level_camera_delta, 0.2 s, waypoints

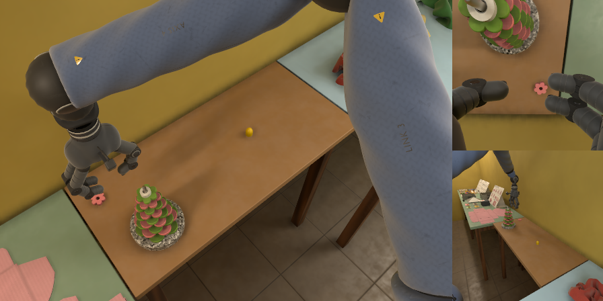R -269 722 431, 0 100 -2, -80 -1 -60, 45, tips 0 -34 159, 15 33 160, -15 33 160. Base. Camera 893, 0 82 58, 100 0 0

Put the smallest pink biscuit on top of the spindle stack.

R471545512501509502501t500500500i500500500m500500500 B500500500
